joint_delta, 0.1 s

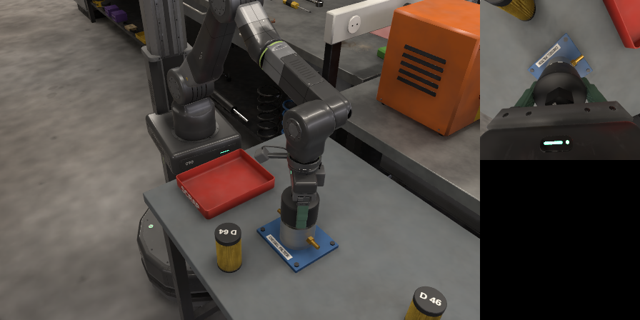R joints -7 46 59 0 74 -54, 675 14 927, 0 0 -100, -88 48 0, 83. Torso joints 382. Base. Camera 1216 -396 1592, -71 35 -62, 46 89 -2

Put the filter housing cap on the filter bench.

R501500500500501497490 B500500500
